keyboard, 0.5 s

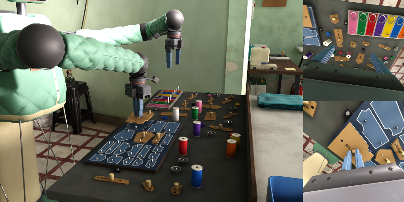R -59 387 1213, 0 100 0, 70 0 -72, 11. L 105 222 1475, 0 100 0, 41 0 91, 110. Camera 1250, 0 27 96, 100 1 0

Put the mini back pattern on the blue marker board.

R> d1 f21 s1 e1 x11
